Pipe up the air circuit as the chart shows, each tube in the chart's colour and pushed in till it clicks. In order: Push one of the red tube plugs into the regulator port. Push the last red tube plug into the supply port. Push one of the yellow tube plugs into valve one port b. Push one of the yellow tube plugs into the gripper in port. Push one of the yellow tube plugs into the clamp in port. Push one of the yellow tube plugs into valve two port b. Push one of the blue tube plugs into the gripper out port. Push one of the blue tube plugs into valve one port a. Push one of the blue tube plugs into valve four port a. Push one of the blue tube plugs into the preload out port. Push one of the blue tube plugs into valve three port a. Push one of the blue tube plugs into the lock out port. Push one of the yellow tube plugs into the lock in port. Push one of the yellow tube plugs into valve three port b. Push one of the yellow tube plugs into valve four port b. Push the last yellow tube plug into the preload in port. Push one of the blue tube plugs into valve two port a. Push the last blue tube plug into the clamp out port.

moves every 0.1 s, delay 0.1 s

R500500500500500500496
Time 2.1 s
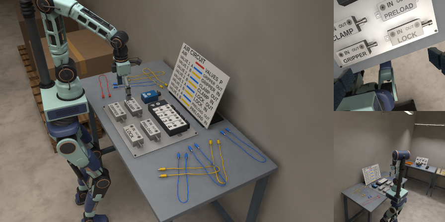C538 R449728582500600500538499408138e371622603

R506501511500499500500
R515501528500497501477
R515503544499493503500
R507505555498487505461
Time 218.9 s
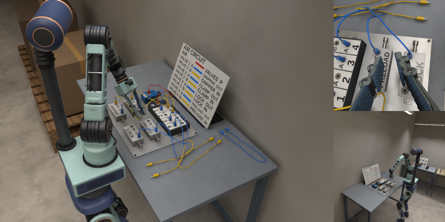C538 R474753572544585470444499417027e437630529

R539498477509480519500
R532499477508481519503
R529500475507481519500
R527501474505482518500
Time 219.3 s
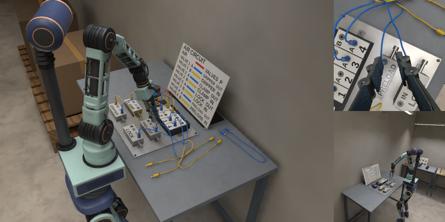C538 R490752562523597492471499404030e443625510

R525503473503481518500
R525504470502480520500
R524505466501479522500
R523508460499478523500
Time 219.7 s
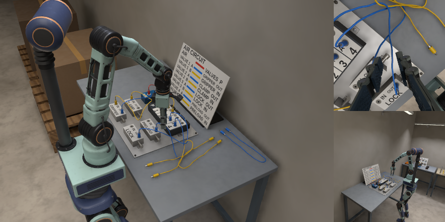C538 R501754549494600500498499400030e455627510

R521511455497477523500
R517516450495478523500
R512520448494479521500
R504526452494483516500
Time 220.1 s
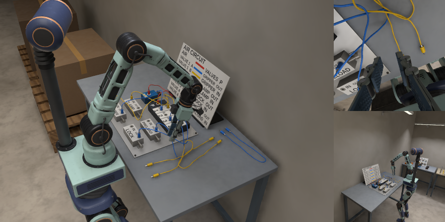C538 R510760526460590486534500406030e477638513

R496529458495488511500
R492531470497493505500
R492529483
R495516493
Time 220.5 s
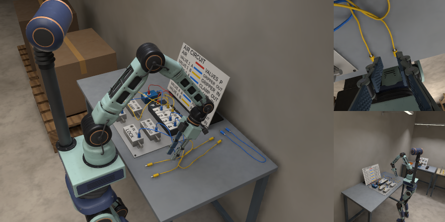C538 R508773513452585477545501411030e488646514

R498505498
R500500500
hold
hold
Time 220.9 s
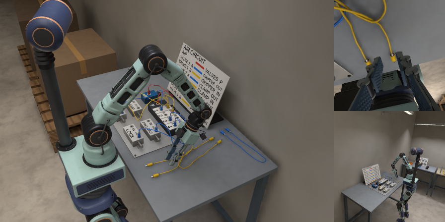C538 R507775512453585476545500411030e488646514

hold
R491504495497500505500
R482509489495500510500
R478514487493500514500
R479515488492500515500
